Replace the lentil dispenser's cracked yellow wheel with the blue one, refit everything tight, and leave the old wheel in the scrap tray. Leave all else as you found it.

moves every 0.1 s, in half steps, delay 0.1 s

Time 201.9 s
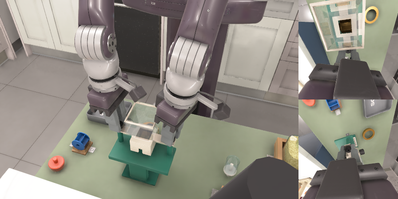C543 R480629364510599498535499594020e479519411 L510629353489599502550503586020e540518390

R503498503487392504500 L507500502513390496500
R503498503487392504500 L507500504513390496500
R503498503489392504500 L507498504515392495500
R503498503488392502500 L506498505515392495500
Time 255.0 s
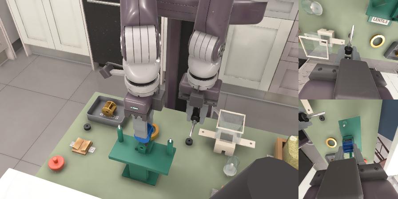C543 R496626358500600500468500405032e492522409 L530639378501600501405500532023e540515394

R501502502
R501504502
R501504502
R501504502
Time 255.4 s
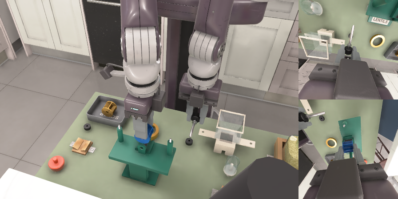C543 R496627358500600500468500405032e492522409 L530639378501600501405500532023e540515394

R501506502
R501508502
R499510502
R499510502
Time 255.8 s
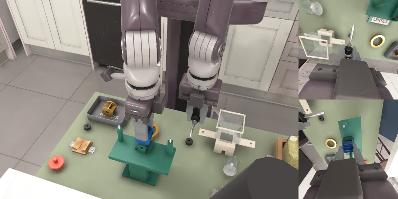C543 R496629358500600500468500405032e492523408 L530639378501600501405500532023e540515394

R501510502
R501510502
R501510502
R501510502
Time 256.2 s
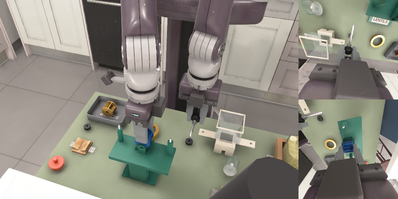C543 R496632358500600500468500405032e492525408 L530639378501600501405500532023e540515394

R501510502
R501510502
R500508500
R500506500
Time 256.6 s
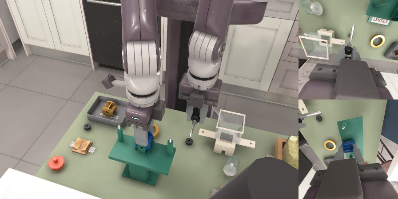C543 R496634358500600500468500405032e492527407 L530639378501600501405500532023e540515394

R499502502
hold
hold
hold
R501500502500500500514
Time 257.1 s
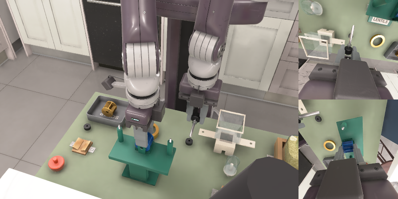C543 R496635358500600500468500405032e492528407 L530639378501600501405500532023e540515394

hold
hold
R498498501
R498496501
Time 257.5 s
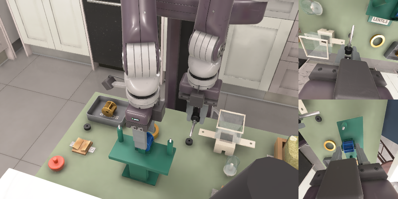C543 R496635358500600500468500405046e492528407 L530639378501600501405500532023e540515394

R501490502
R501470502
R497448505500502500500
R477432515500512500500
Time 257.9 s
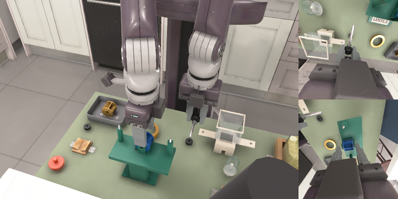C543 R496631358500600500468500405046e492526407 L530639378501600501405500532023e540515394

R456428528500522500500
R436452543500530500500
R423480551502534501500 L497498503
R418496554502538501500 L478498511
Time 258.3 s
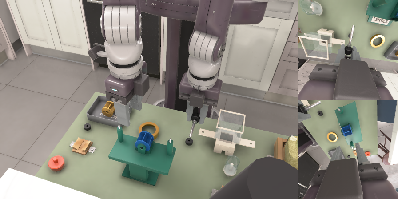C543 R486619365501600499452500412046e487514414 L530639378500600501405500532023e540515394

R416500553502538501500 L456500520
R416500555500538500500 L432500529
R418498554500538500500 L415498537
R420498552501538502500 L412496533
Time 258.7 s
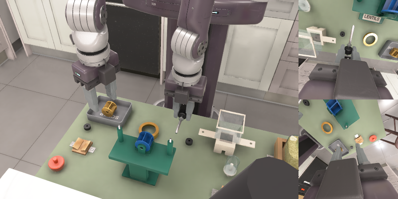C543 R468619375501600499430500429046e477509419 L519639382501600501405501532023e535516398

R425500548501536502500 L424498523
R441500539502528501500 L448500499
R460498527502518501500 L468498478
R481498514501510502500 L484498476
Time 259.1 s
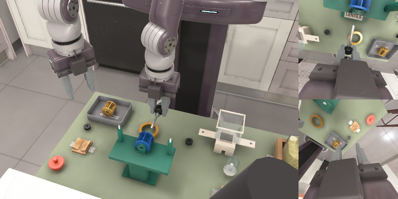C543 R454619384501600500416501446046e468507424 L504639385501600501405501533023e526519404

R495500506 L494498481
L498498486
R501498502 L498498488
hold
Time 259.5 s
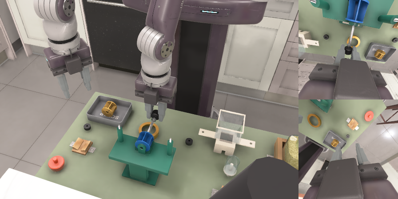C543 R452620385500600500414500449046e467507425 L503639380501600501405500532023e526520402

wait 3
R502498501
hold
R504498501
hold
hold
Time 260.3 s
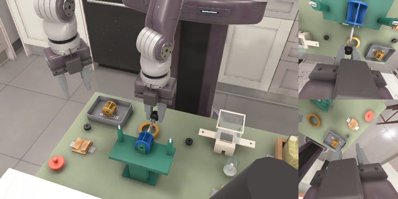C543 R452620385500600500414500449046e467507425 L502639380501600501405500532023e526520401

hold
L498498494
L496498487
L495498483
L495498483
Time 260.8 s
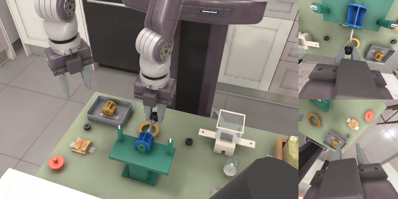C543 R452620385500600500414500449046e467507425 L502639378501600501405500532023e526521401

L490498476
L488498466
L487498464497500503500
L489498470
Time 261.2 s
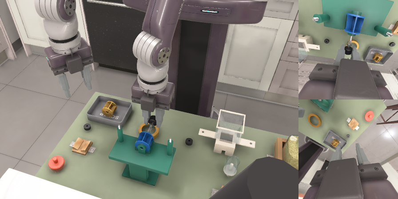C543 R452619386500600500414500449046e467507425 L501639375501600502405501532023e526523399

R500498500 L490498474
L490498476
L490498476
L490498476
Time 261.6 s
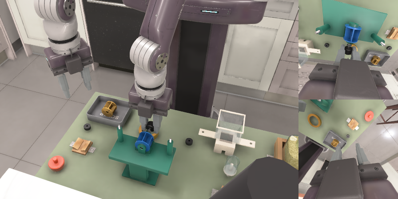C543 R452619385500600500414500449046e467507425 L499639370501600502405500532023e526525397

hold
L496498487
hold
hold
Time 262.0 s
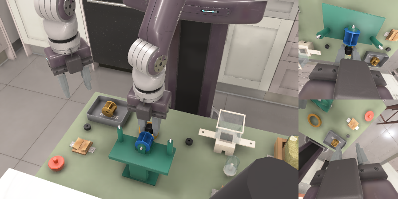C543 R452619386500600500414500449046e467507425 L499639368501600502405500532023e526526396

L498498492496500501516
L499498498
L504500505
hold
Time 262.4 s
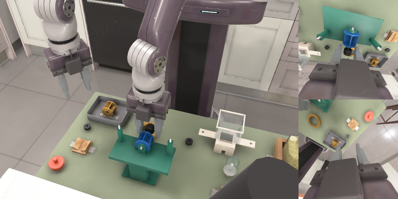C543 R452620385500600500414500449046e467507425 L498639367501600501405500532039e526526396

L502494506
L501490504
L502474501
L505456503
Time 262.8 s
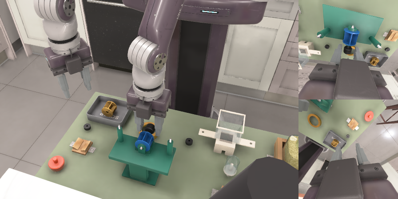C543 R452619385500600500414500449046e467507425 L498638368501600500405500532039e526525397

L520446502
L541448504
L570466504
L595486502
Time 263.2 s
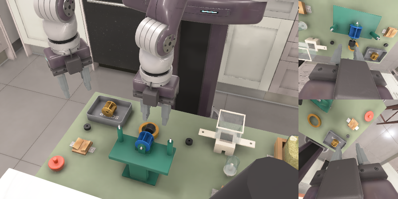C543 R452620385500600500414500449046e467507425 L504628369500600500405500532039e531516399

L609498502500498500500
L613500501
L614498503
L614498503
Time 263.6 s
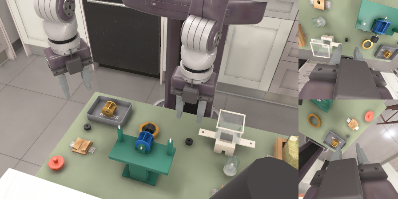C543 R452619385500600500414500449046e467507425 L526627369499600500405499532039e542509397

L614500503
L611500501
L599500503
L583502504
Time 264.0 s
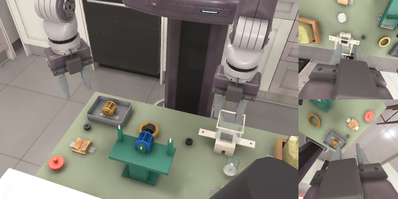C543 R452619385500600500414500449046e467507425 L549627369499600500405499532039e556505394

L555512502
L528522502
L511518501
hold
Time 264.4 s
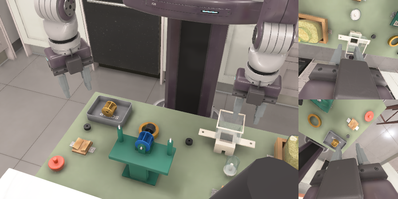C543 R452619385500600500414500449046e467507425 L559630370500600500405500532039e564507391

L501500502
hold
L501502502
L501518502
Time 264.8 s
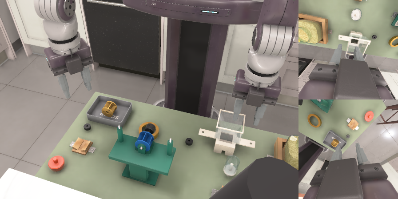C543 R452619385500600500414500449046e467507425 L559631370500600500405500532039e564507391

L501534502
L501538502
L501532502
L501518502
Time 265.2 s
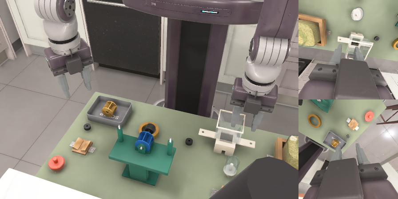C543 R452619385500600500414500449046e467507425 L559638370500600500405500532039e563512388

hold
hold
hold
L501500502500500500461
hold
